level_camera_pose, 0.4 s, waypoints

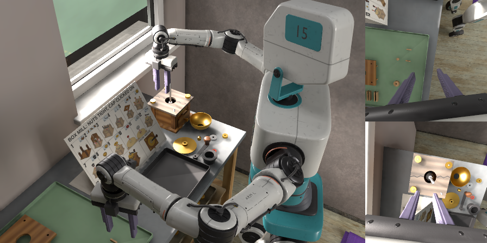R -86 1011 1405, 1 100 -1, 87 -1 -49, 38. L -174 988 673, 0 100 0, 96 0 -27, 64. Base. Camera 1215, 0 65 76, 100 0 0
R479753601501600499587499451038 L456747418500600500596500473064 B500500500

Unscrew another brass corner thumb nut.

R468764605500600500546500411038
